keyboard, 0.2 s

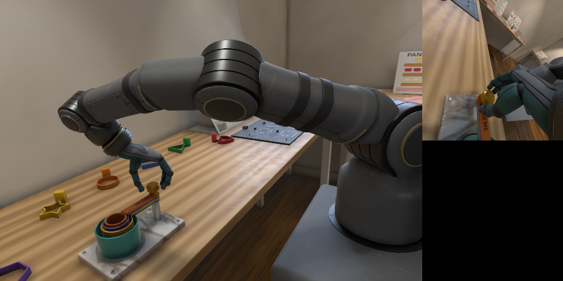R -155 286 544, 0 100 1, 97 0 25, 35, tips 12 15 104, 22 62 105, 5 63 106. Base. Camera 1254, -2 33 94, 100 7 0

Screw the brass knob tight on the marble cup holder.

> x1 thumb 1 1 0 index -1 -1 0
